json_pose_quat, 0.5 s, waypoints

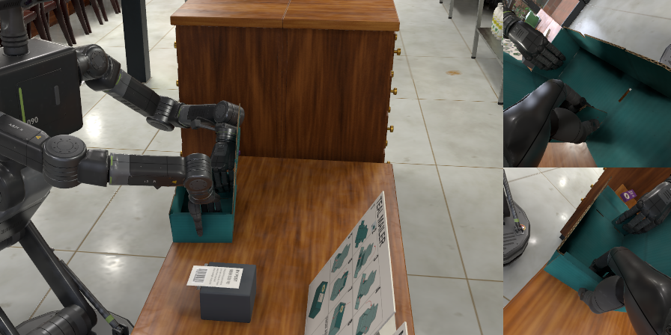R 513 87 37, 10 -8 -99, -53 84 -12, 4, tips 15 39 122, 20 57 124, 4 58 123, -12 58 121, -28 58 109. L 422 306 35, 8 2 -100, -28 96 -1, 0, tips 21 -38 124, 27 -51 126, 4 -46 120, -12 -45 120, -27 -50 109. Base. Camera 1431 -1105 929, -48 76 -43, 84 53 0
{"right": {"position": [0.513, 0.087, 0.037], "rotation": [0.035, -0.277, 0.959, -0.051], "gripper": 0.004, "thumb": [0.015, 0.039, 0.122], "index": [0.020, 0.057, 0.124], "middle": [0.004, 0.058, 0.123], "ring": [-0.012, 0.058, 0.121], "little": [-0.028, 0.058, 0.109]}, "left": {"position": [0.422, 0.306, 0.035], "rotation": [0.042, -0.140, 0.989, 0.003], "gripper": 0.000, "thumb": [0.021, -0.038, 0.124], "index": [0.027, -0.051, 0.126], "middle": [0.004, -0.046, 0.120], "ring": [-0.012, -0.045, 0.120], "little": [-0.027, -0.050, 0.109]}, "base": [0.000, 0.000, 0.000]}

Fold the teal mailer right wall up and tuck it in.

{"right": {"position": [0.513, 0.085, 0.025], "rotation": [0.033, -0.277, 0.959, -0.055], "gripper": 0.000, "thumb": [0.019, 0.067, 0.108], "index": [0.020, 0.042, 0.118], "middle": [0.004, 0.054, 0.122], "ring": [-0.012, 0.056, 0.120]}, "left": {"position": [0.422, 0.304, 0.034], "rotation": [0.040, -0.139, 0.990, 0.001], "thumb": [0.017, -0.072, 0.106], "index": [0.019, -0.031, 0.116], "middle": [0.005, -0.040, 0.117], "little": [-0.027, -0.049, 0.109]}}
